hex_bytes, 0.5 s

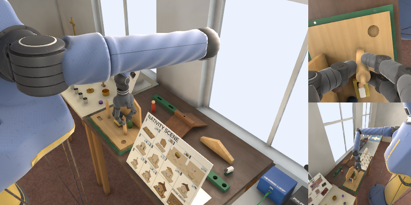R -168 913 1065, -2 100 -1, -92 -2 -40, 6, tips 0 -15 176, 15 11 178, -15 16 178. Base. Camera 1048, 0 60 80, 100 1 0

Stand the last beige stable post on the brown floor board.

800800800800800800D5680071881F8008E980D8008EA81A800800800
